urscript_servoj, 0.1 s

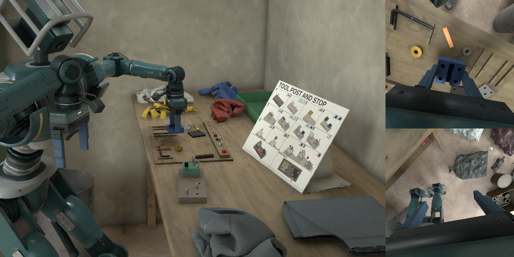R joints 134 81 -100 127 -64 112 -129, 290 -331 1059, 0 0 -100, 0 -100 0, 110. L joints 113 98 -114 118 -93 90 -126, 318 451 876, 0 0 -100, -55 84 0, 58. Torso joints 329. Base. Camera 857 -1369 1519, -24 92 -32, 97 25 0
servoj([2.3393, 1.4173, -1.7530, 2.2196, -1.1086, 1.9497, -2.2597]) # right
rq_move(0) # right
servoj([1.9653, 1.7084, -1.9934, 2.0589, -1.6276, 1.5686, -2.1977]) # left
rq_move(122) # left
set_torso([0.329])
set_base([0.000, 0.000, 0.0000])

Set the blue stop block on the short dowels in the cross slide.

servoj([2.3385, 1.4187, -1.7537, 2.2196, -1.1101, 1.9492, -2.2614]) # right
servoj([1.9932, 1.6189, -1.9203, 2.0900, -1.5471, 1.6432, -1.8834]) # left
rq_move(144) # left
set_base([0.000, 0.000, -0.0002])
